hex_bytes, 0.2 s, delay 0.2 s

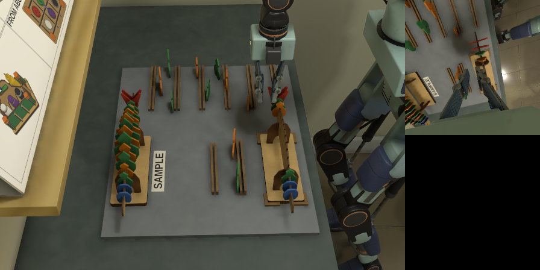R 149 913 1022, 0 100 -1, 100 0 0, 20. Base. Camera 1097, -1 72 70, 100 1 0

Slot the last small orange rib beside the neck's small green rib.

A2A7648B680081580BDAE800800800
